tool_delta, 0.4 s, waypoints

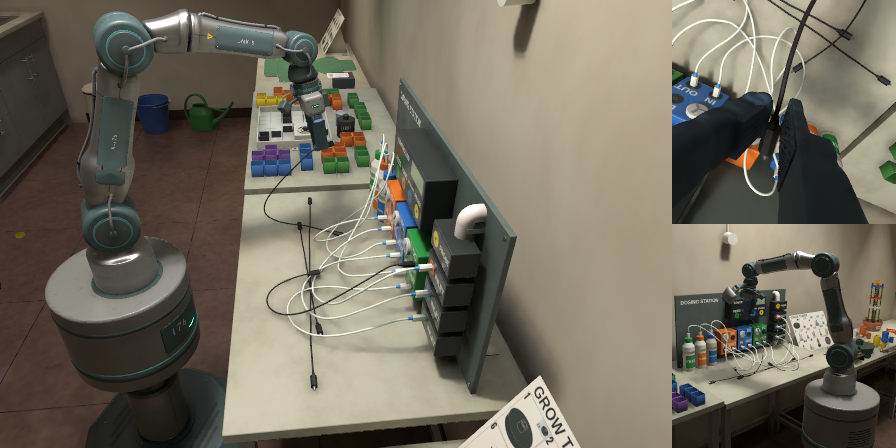R -39 539 1164, 19 98 -2, -28 8 96, 11. Base. Camera 849, 0 56 83, 100 -1 0

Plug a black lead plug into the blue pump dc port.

R475396598510508512489 B500500500
